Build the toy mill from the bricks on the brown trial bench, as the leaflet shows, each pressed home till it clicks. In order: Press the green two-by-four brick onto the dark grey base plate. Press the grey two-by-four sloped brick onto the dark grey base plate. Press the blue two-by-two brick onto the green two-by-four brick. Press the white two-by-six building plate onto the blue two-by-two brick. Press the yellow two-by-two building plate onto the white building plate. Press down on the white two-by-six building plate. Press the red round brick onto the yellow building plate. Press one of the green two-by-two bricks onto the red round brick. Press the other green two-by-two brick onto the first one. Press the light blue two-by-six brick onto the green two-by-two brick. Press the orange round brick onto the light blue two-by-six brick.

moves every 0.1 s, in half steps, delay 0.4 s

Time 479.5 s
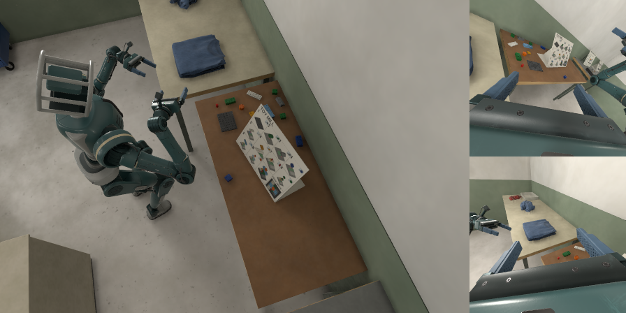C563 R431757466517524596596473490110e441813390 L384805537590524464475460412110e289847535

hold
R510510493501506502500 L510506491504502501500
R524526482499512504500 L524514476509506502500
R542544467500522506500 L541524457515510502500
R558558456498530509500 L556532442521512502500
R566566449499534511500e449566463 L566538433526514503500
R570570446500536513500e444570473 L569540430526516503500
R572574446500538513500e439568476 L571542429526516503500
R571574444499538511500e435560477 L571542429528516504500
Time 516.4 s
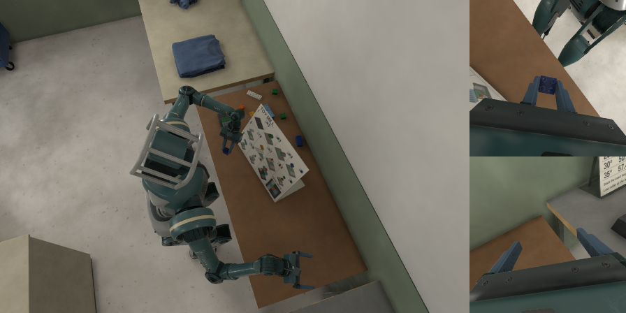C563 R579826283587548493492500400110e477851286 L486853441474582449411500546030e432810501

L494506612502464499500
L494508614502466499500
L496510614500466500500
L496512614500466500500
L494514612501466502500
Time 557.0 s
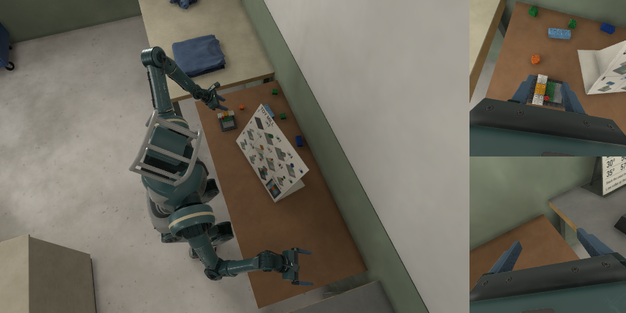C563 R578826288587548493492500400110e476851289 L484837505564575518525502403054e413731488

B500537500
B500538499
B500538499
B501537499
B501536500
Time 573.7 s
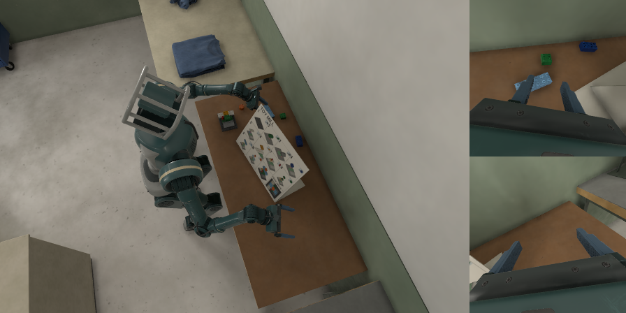C563 R564826334587548493492500400110e462851336 L545852507574566492489500401053e433838529

L539526499501488498500e532476503
L520518504502496499500e516484506
Le505494503
hold
hold
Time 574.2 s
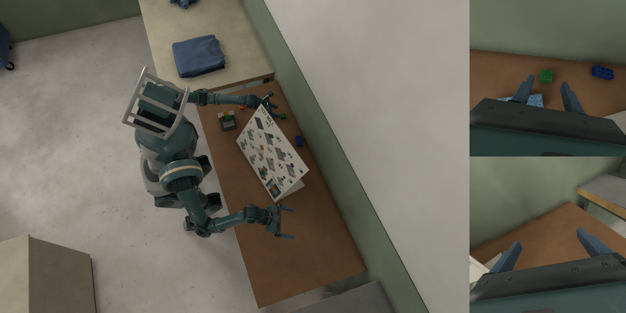C563 R564826333587548493492500400110e462851336 L561857504574566512516500401053e449839516

hold
L511512503e508494500
L522526504500498500500e516490497
L531532505e521488494
L531534505e522490489
L528530504502500499500
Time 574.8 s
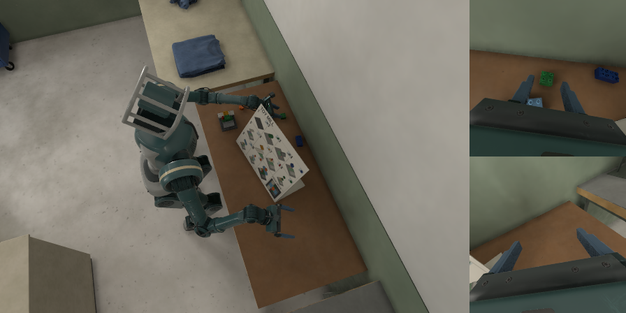C563 R564826334587548493492500400110e462851336 L563858505574566513517500401053e451837517

L522524504
L511512503
L502504501
hold
L500500500500500500460
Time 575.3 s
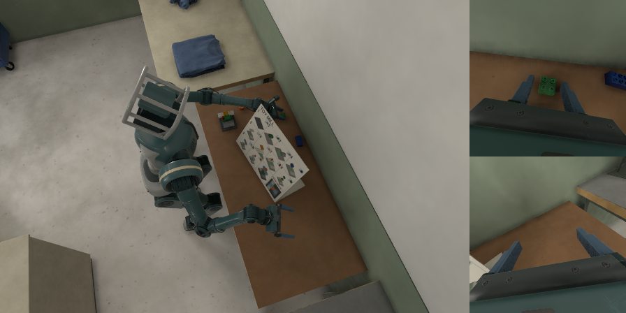C563 R564826334587548493492500400110e462851336 L570867506574566514518501402053e456835515

L500500500500500500460
L500500500500500500460
L500500500500500500462
hold
hold
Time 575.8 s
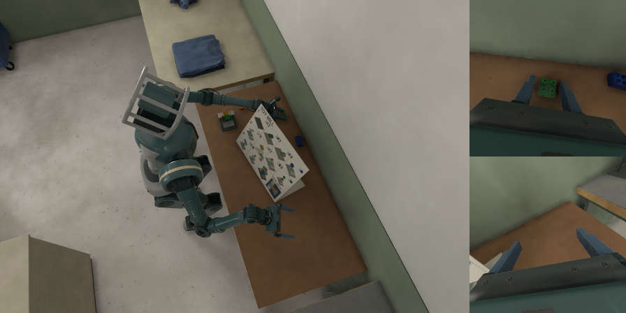C563 R564826334587548493492500400110e462851336 L571868506574565514518501402043e457835514

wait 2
L502484514
L500466529500502500500
L485450536500510500500
L464448527498520501500
L444456515498530501500
L431470500500536500500
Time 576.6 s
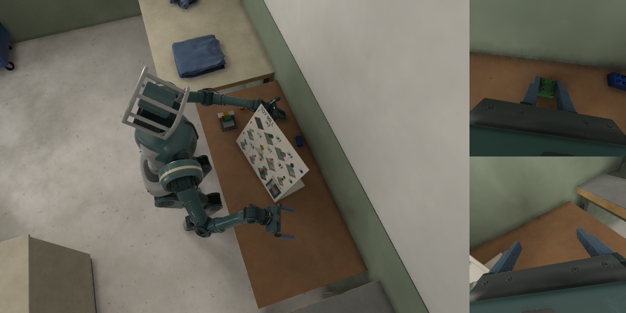C563 R564826333587548493492500400110e462851336 L571867507574565514518501402030e457834515

L426480490500538500500
L426480489500540500500
L424480489498540501500
L424480489498538501500
L424482489498538501500
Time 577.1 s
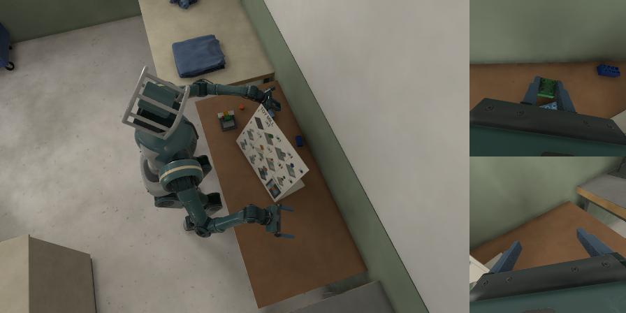C563 R564826334587548493492500400110e462851336 L561856513576566500499501400030e447831528

L424486489500540500500
L424488491500540500500
L422490492498538501500
L422492492498538501500
L420496490498540501500
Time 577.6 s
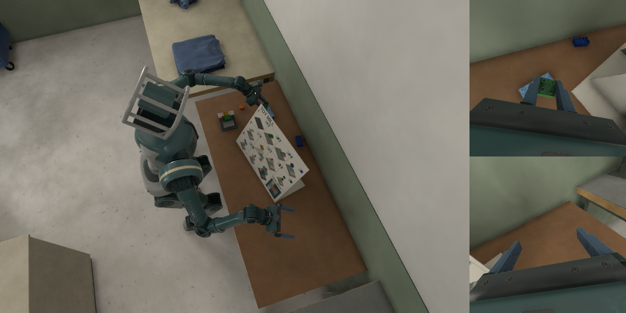C563 R564826334587548493492500400110e462851336 L541850510571566474466500406030e430825542

L422498492500538500500
L422502492500538500500
L421504494500538500500
L421504494500538500500
L421504494500538500500
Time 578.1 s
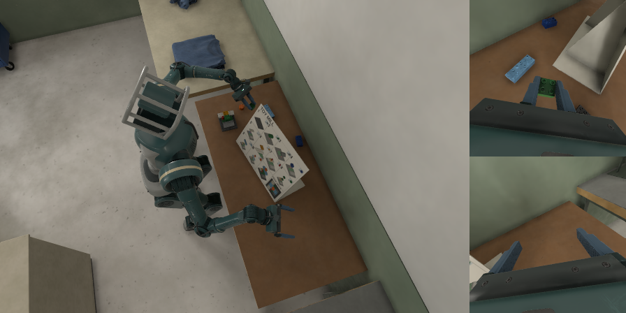C563 R564826334587548493492500400110e462851336 L521848508558566452436500423030e416818548

L421506494500540500500
L423508494498538501500
L428510496498534501500
L445518497500526500500
L466526498500516500500
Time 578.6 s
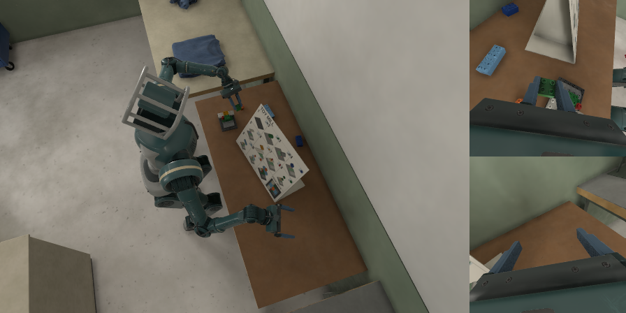C563 R564826334587548493492500400110e462851336 L501848506539566436414500449030e405812551

L485520500
L496508501501502502500
hold
hold
hold
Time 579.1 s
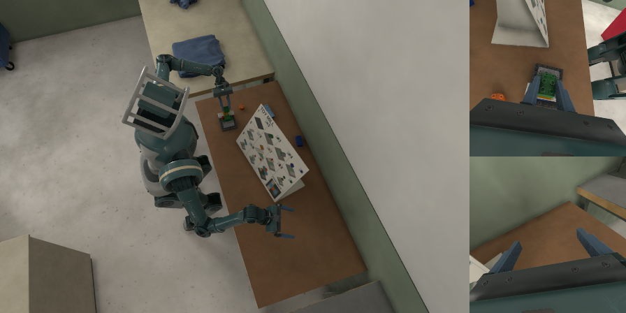C563 R564826334587548493492500400110e462851336 L485852505521565427404500473030e399808552

L505504482
L509506466501500498500
L511508459
L510506464
L506504477
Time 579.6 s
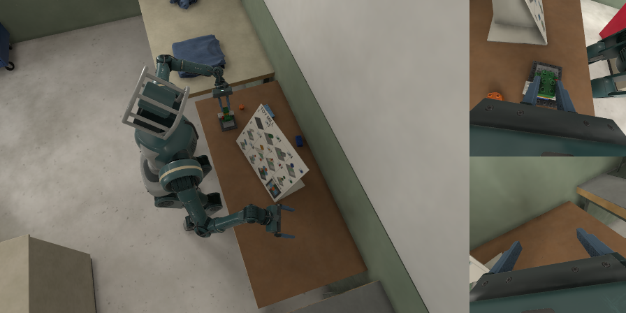C563 R564826334587548493492500400110e462851336 L484853505519566427404499474030e399808552

L502502491
hold
L500500500
hold
hold
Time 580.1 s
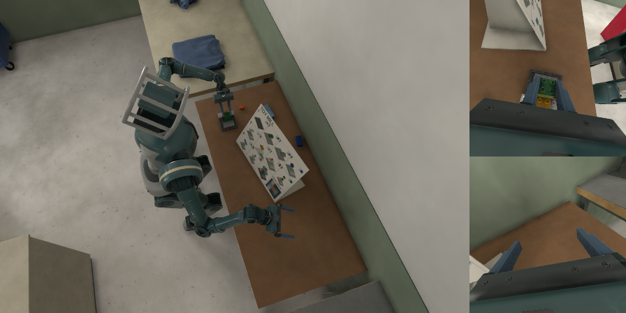C563 R564826334587548493492500400110e462851336 L487855497520566428404500474030e402812551

L500504500
L500508500
L500510500
L500510500
L500514500
L501518502
L501520502
L501520502
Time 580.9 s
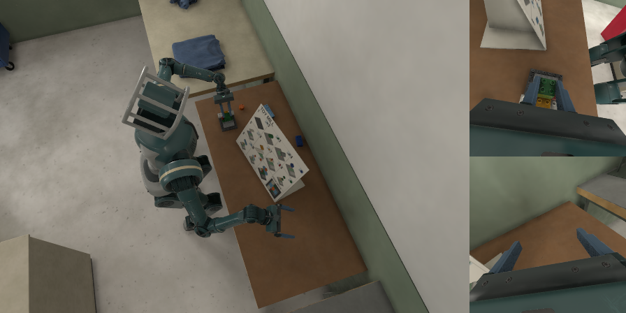C563 R564826334587548493492500400110e462851336 L487856497520566427404501474030e402813551

hold
hold
L500512500502500501500
L500506500
L500504500
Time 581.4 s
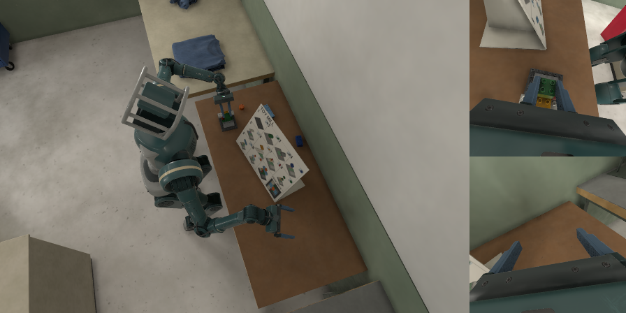C563 R563826333587548493492500400110e461851336 L487857497520565427404501474030e402813550

hold
hold
L500500500500500500511
hold
L500498500
hold
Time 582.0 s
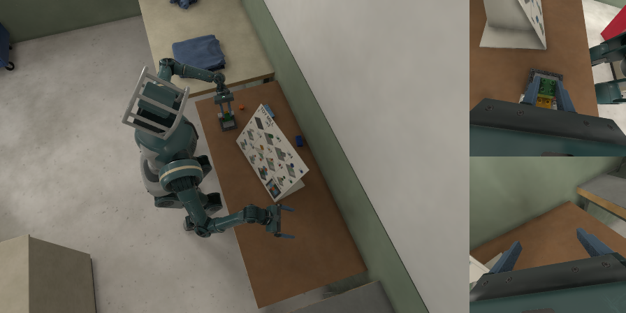C563 R564826333587548493492500400110e462851336 L487857497520566427403501474030e402813551

hold
hold
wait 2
L501480502
L505458503502500501503
L527448513502498501500
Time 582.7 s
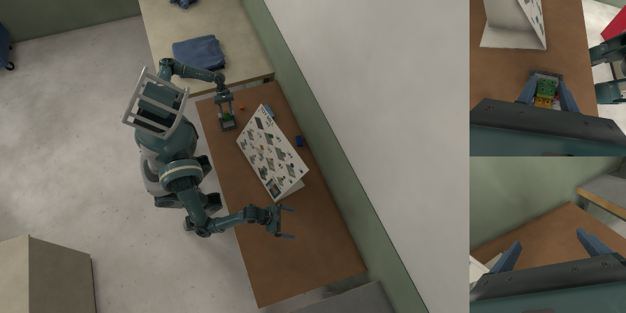C563 R564826334587548493492500400110e462851336 L487857497520566427403501474041e402813551

L553454524502496501500
L579470535502492501500
L593486539502492501504
L598498542502490501500
L598504544502490501500
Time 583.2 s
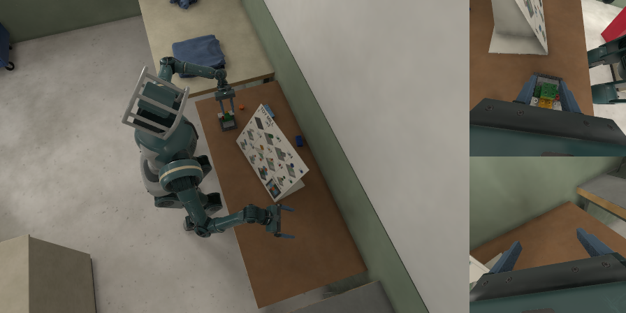C563 R564826333587548493492500400110e462851336 L490848498520567428404500473044e404812551

L598510544502490499500
L598516542504490499504
L596524543504490501500
L596530543504490501500
L592534537504492501500
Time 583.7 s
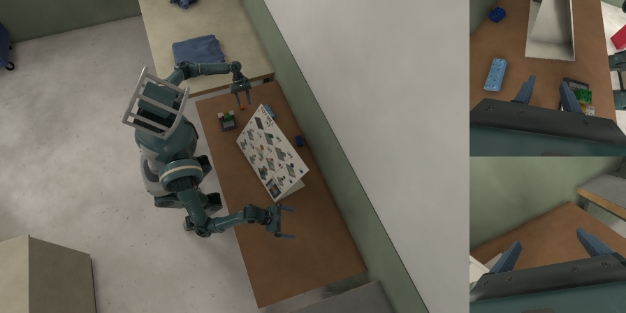C563 R564826334587548493492500400110e462851336 L514846509525568431406499465048e424818547

L584536531504492499500
L560536513502494499500
L535536498502496499500
L515524494
L505510496
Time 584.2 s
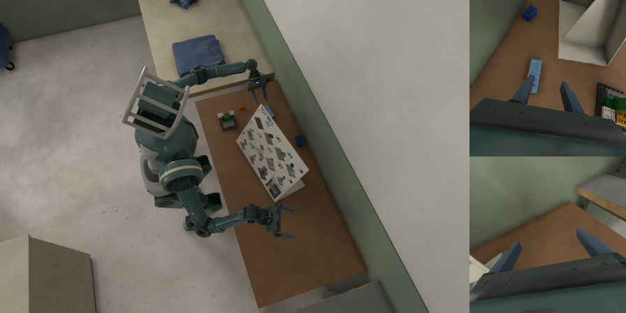C563 R564826334587548493492500400110e462851336 L538852519529570435409499459052e447817538

hold
hold
hold
L504512493500498500500
L509526483
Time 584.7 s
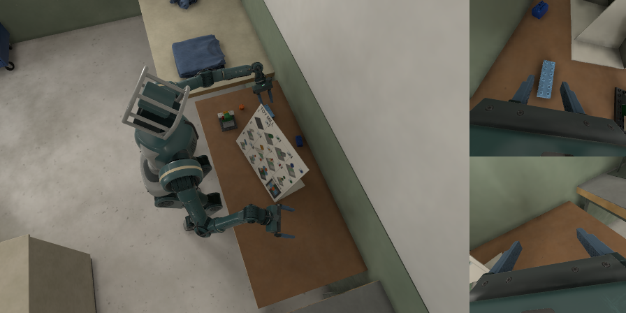C563 R564826334587548493492500400110e462851336 L545858519530571436410500457052e457815532

L513536473502498499500
L513536473
L512532476
L509526483
L505516490
hold
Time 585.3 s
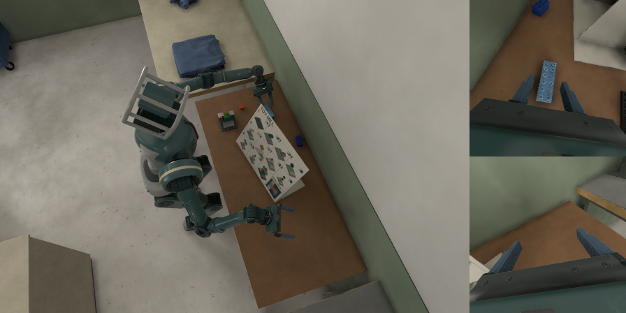C563 R564826334587548493492500400110e462851336 L547863516531571437410500456052e458817530

hold
L500500500500500500460
L500500500500500500460
L500500500500500500460
L500500500500500500460
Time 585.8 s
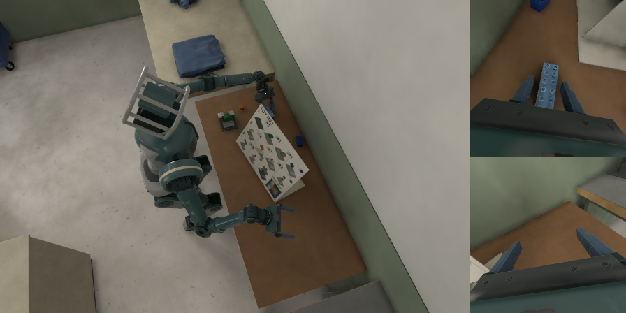C563 R564826334587548493492500400110e462851336 L548868512531571437410500456052e459819527

L500500500500500500465
hold
hold
hold
L498478501
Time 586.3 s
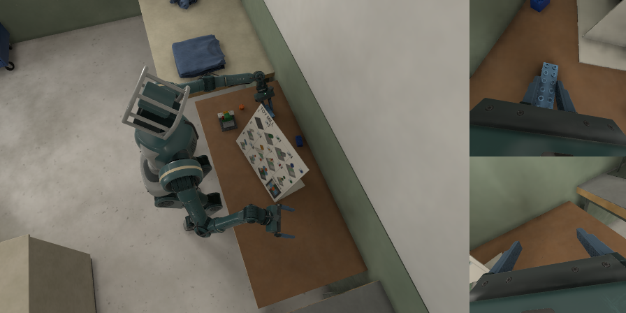C563 R564826334587548493492500400110e462851336 L548868512531571437410500456031e459819527

L494454500
L467438501500502500500
L437438500498506501500
L413444503498508501500
L402450502498510501500
L396456500498510501500
L394462500498510501500
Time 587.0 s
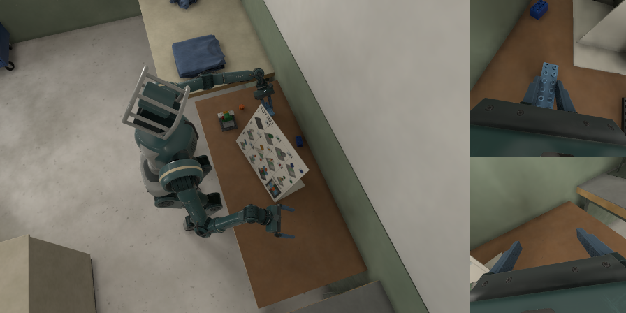C563 R564826333587548493492500400110e462851336 L546860512531571437410501456030e455818531

L390470501499510502500
L388478502499510502500
L388488502498510501500
L388496502498510501500
L392502503498510501500
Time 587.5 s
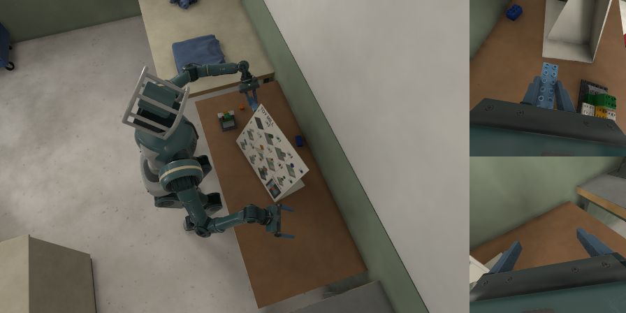C563 R564826334587548493492500400110e462851336 L522848512527571435407501462030e432818545

L402506502500510500500
L428516503500508500500
L459526502
L482522501
hold
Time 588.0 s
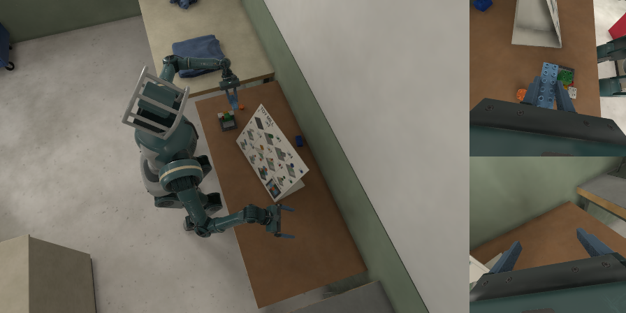C563 R564826334587548493492500400110e462851336 L493845513521571433405500470030e406808553

hold
hold
hold
L504502484
L509502468
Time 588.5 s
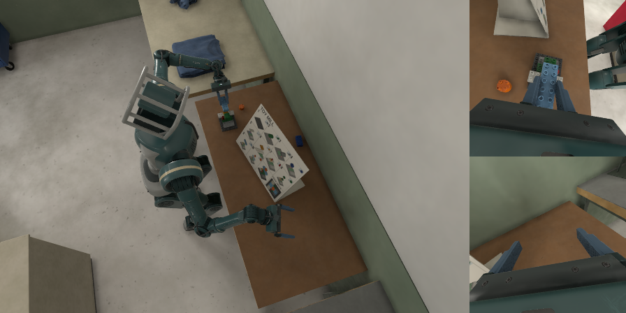C563 R564826334587548493492500400110e462851336 L482849513519571432404500474030e398801554

L511504459
L511504459
L511502459
L511502459
L510504462
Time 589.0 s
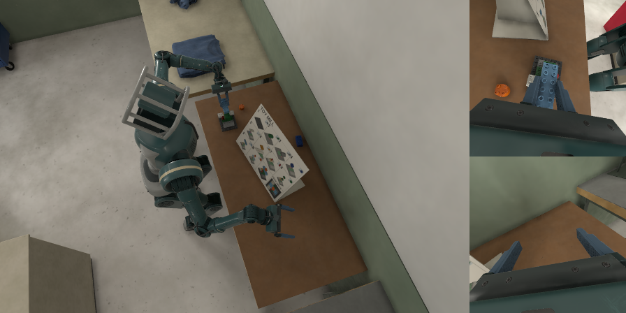C563 R564826334587548493492500400110e462851336 L484849509519571432404500474030e398803554

L509504468
L504502480
hold
hold
hold
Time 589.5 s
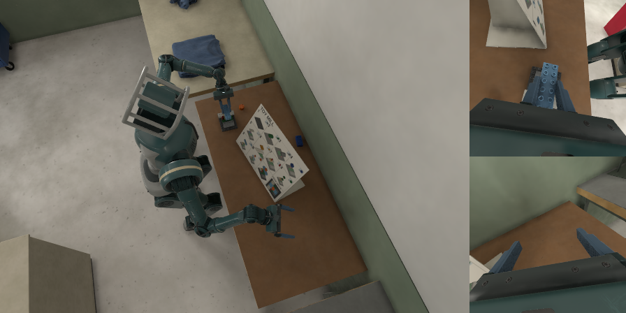C563 R564826334587548493492500400110e462851336 L486850499519571432404500474030e402808552

hold
L500502500
L500506500
L500510500
L500512500
L500514500
L500518500
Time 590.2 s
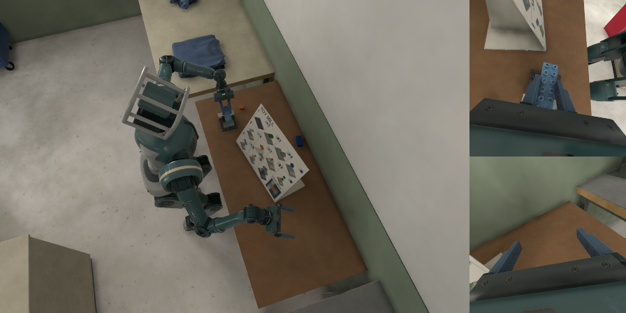C563 R564826334587548493492500400110e462851336 L487851497519571432404500474030e403809552

L500518500
L501520502
L501522502
L501520502
L500512500
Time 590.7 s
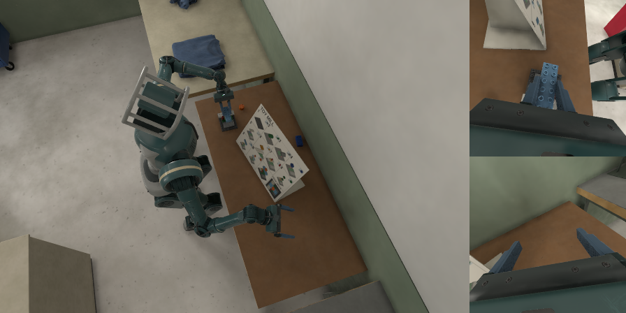C563 R564826333587548493492500400110e462851336 L487852497519571432404500474030e403810552

L500506500
L500504500
hold
hold
hold
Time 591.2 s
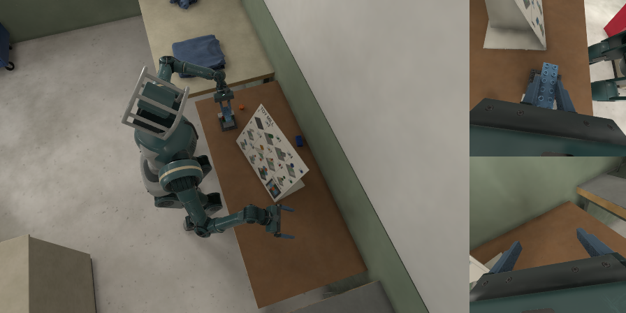C563 R564826333587548493492500400110e461851336 L487852497519570432404500474030e403810552

L500502500501500502511
L500500500
hold
L500498500
hold
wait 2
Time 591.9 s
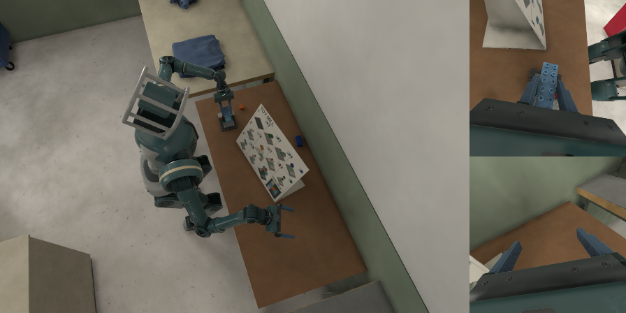C563 R564826334587548493492500400110e462851336 L487852497518571432404500474041e403810552

hold
L500480500
L501460504500500500503
L512452526500492500500
L525458549500484500505
L536478573500478500500
L542502586500474500503
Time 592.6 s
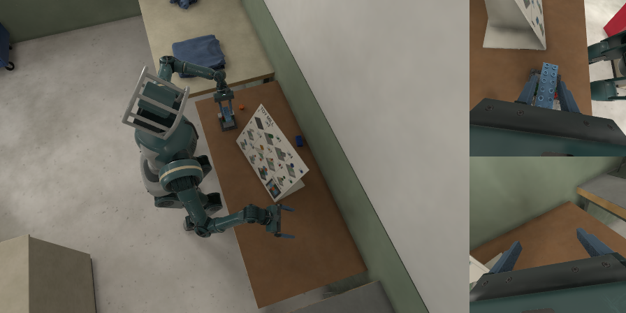C563 R564826334587548493492500400110e462851336 L487851497518571432404500474041e404810552

L543528589500472500500
L539542584500472500500
L539552574500474500500
L535554561500478500500
L529550533499486498500
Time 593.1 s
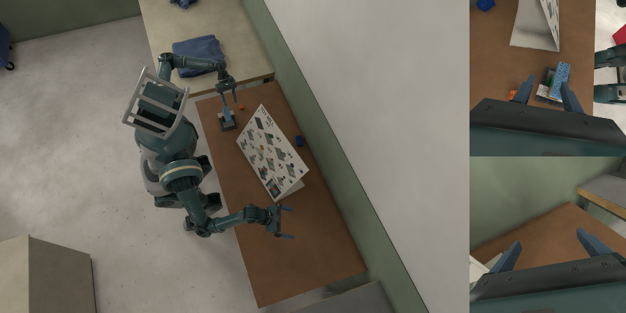C563 R564826333587548493492500400110e462851336 L493843511528571435408500460052e403806553

L521538506502494499503
L511522495502498499500
L505508496
hold
hold
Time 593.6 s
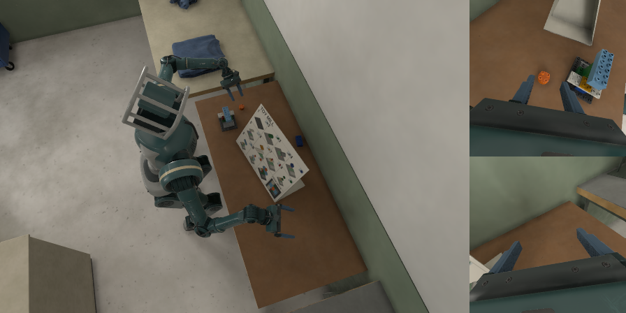C563 R564826334587548493492500400110e462851336 L502855528541570442418499442052e406811552

hold
L506512492
L512524484
L516534477500498500500
L518536476502498499500
L515534479
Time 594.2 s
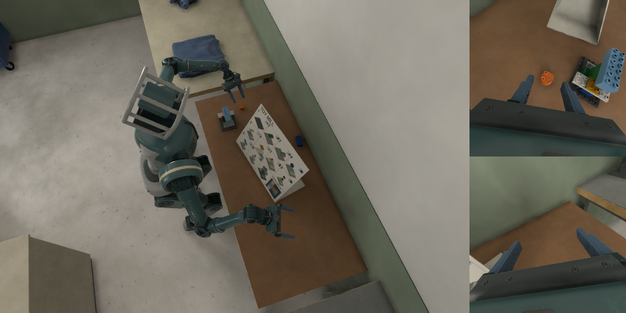C563 R564826334587548493492500400110e462851336 L504858527541571443419500442055e407813551

L514526483
L508514491
hold
L500500500
L499500498500500500460
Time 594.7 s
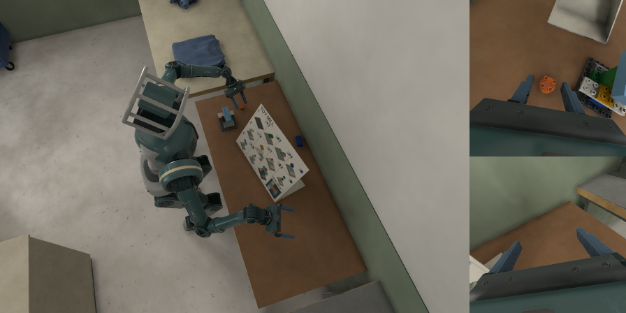C563 R564826334587548493492500400110e462851336 L508867522542571443419501441055e410818549

L499500498500500500460
L500500500500500500460
L501500502500500500460
L500500500500500500465
hold
hold
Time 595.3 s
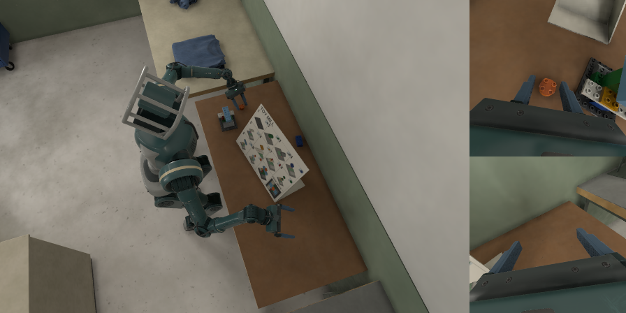C563 R564826334587548493492500400110e462851336 L509868521542571443419501441044e411819548

hold
L498476501
L495448497
L478424488500502500500
L459414475498506501500
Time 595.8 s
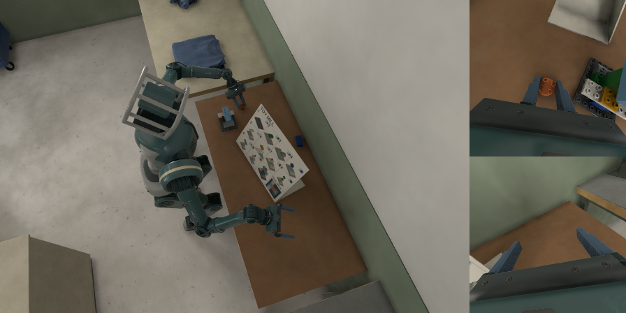C563 R564826334587548493492500400110e462851336 L509868521542571444419501441030e411819548

L441412463498508501500
L431420456498508501500
L420442449498508501500
L418466447498510501500
L434494459498508501500
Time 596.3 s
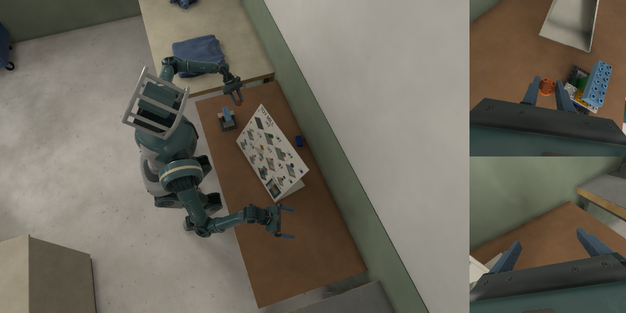C563 R564826334587548493492500400110e462851336 L503852517541571442418501443030e407812551

L459514475
L482518489500502500500
hold
hold
L500500500
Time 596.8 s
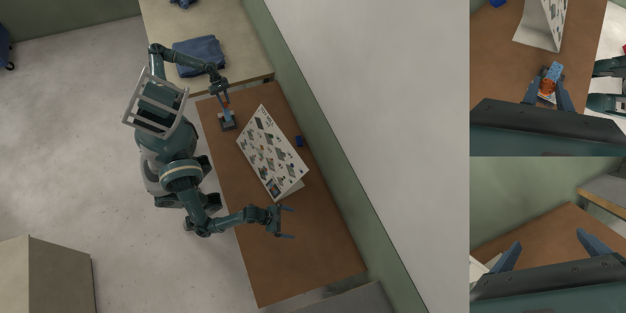C563 R564826333587548493492500400110e462851336 L485842506537571440414500448030e393791555

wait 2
L508504485
L516506470
L520506463
L518506468
L513504480
hold
